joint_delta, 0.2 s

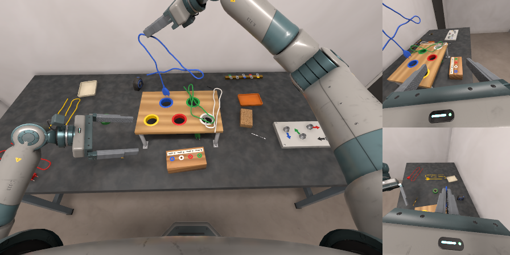R joints 78 15 -58 84 -95 62 -13, 716 142 465, 22 80 -56, 96 -26 0, 4. L joints -5 42 6 127 -84 69 -47, 451 207 246, 28 -87 -41, -95 -31 0, 128. Torso joints 829. Base. Head 0 54. Camera 128 2 743, 58 0 -82, 0 -100 0

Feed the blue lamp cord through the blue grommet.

R497500498501497497500496 B500500500 E500499
